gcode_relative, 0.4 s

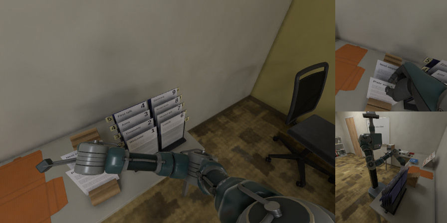R 523 68 238, 10 29 -95, 99 -15 5, 4, tips 15 33 124, 16 60 126, 7 43 74, -10 41 66, -21 39 59. Base. Camera 124 -45 771, 62 -38 -69, -52 -86 0

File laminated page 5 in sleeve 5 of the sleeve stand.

G91 G1 X0.2 Y-0.3 Z-0.6 A0.0 B0.0 C0.0 S0.5
M100 (thumb) -1.1 3.1 0.0
M100 (index) 0.0 -5.1 0.0
